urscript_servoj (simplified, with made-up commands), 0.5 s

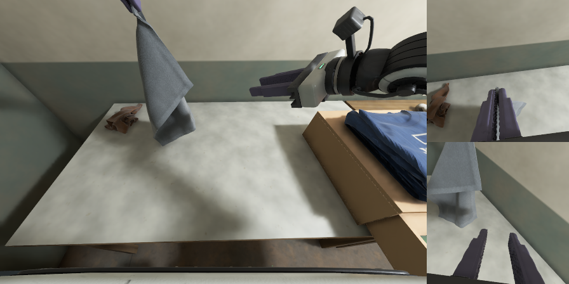R joints 116 67 -105 126 -108 35 20, 530 -130 1136, 69 55 -47, 70 -67 24, 37. L joints 115 36 -69 87 77 -94 51, 594 182 1301, 70 -10 -71, -2 -99 11, 5. Torso joints 367. Base. Head 0 49. Camera 148 0 1333, 66 0 -75, 0 -100 0
right: servoj([2.0177, 1.1637, -1.8328, 2.2039, -1.8923, 0.6054, 0.3565])
right: rq_move(181)
left: servoj([2.0000, 0.6362, -1.2005, 1.5259, 1.3489, -1.6410, 0.8827])
left: rq_move(245)
set_torso([0.367])
set_base([0.000, 0.000, 0.0000])
set_head([0.0006, 0.8483])

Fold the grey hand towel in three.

right: servoj([1.8017, 1.2172, -1.7328, 2.2111, -2.2838, 0.3859, 0.7145])
right: rq_move(187)
left: servoj([2.0496, 0.4444, -1.1816, 1.2777, 1.2452, -1.5224, 0.8327])
left: rq_move(241)
set_base([0.000, 0.000, 0.0002])
